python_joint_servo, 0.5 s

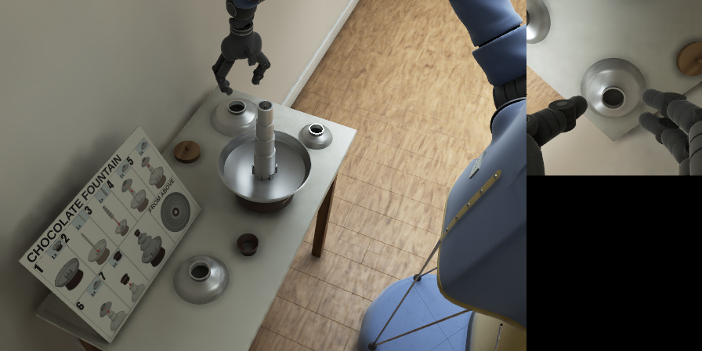R joints 132 29 -131 100 -68 28 115, 802 -223 192, 5 -5 -100, 78 62 0, 62, tips 0 -43 176, 15 42 178, -15 41 178. Torso joints 458. Base. Camera 383 846 1169, 20 -60 -77, -95 -32 1
arm.servo_j([2.301, 0.504, -2.283, 1.742, -1.190, 0.494, 2.007])
arm.gripper.move(0.062)
arm.move_thumb(0.000, -0.043, 0.176)
arm.move_index(0.015, 0.042, 0.178)
arm.move_middle(-0.015, 0.041, 0.178)
torso.move(0.458)
base.move(0.000, 0.000, 0.000)

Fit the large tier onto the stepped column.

arm.servo_j([2.177, 0.567, -2.252, 1.675, -1.210, 0.400, 1.911])
arm.gripper.move(0.063)
arm.move_thumb(0.000, -0.044, 0.176)
arm.move_middle(-0.015, 0.042, 0.178)
